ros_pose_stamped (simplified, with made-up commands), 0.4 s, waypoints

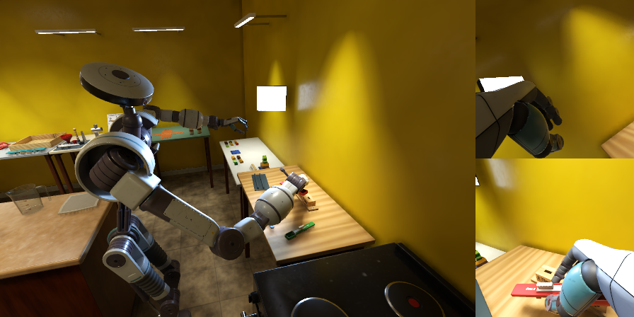R 840 93 103, -8 63 -77, 96 26 11, 11, tips 22 35 153, 24 79 155, 9 56 80. L 690 668 303, 70 -13 -70, -69 12 -71, 18, tips 21 -39 154, 33 -77 155, 9 -77 154. Base. Camera 296 -958 818, 18 89 -41, 97 -22 -5
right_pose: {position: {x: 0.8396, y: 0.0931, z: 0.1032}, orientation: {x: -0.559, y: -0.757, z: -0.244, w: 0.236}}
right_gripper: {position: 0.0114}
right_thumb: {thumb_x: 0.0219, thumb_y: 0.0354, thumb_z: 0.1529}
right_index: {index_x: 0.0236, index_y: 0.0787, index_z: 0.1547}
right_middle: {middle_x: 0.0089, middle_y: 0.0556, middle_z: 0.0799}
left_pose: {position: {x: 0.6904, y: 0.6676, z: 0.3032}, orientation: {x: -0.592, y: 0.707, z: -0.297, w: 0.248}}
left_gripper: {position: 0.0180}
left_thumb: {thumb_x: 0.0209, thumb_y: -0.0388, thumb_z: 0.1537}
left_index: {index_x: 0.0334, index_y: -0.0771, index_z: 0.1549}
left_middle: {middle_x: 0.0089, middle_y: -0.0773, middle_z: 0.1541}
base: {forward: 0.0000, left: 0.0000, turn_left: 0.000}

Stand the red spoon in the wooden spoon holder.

right_pose: {position: {x: 0.8608, y: 0.1130, z: 0.1305}, orientation: {x: -0.465, y: -0.848, z: -0.206, w: 0.149}}
right_gripper: {position: 0.0000}
right_thumb: {thumb_x: 0.0220, thumb_y: 0.0394, thumb_z: 0.1519}
right_index: {index_x: 0.0237, index_y: 0.0732, index_z: 0.1533}
right_middle: {middle_x: 0.0089, middle_y: 0.0556, middle_z: 0.0809}
left_pose: {position: {x: 0.6905, y: 0.6674, z: 0.3039}, orientation: {x: -0.592, y: 0.707, z: -0.297, w: 0.248}}
left_gripper: {position: 0.0185}
left_index: {index_x: 0.0333, index_y: -0.0770, index_z: 0.1549}
left_middle: {middle_x: 0.0089, middle_y: -0.0772, middle_z: 0.1542}
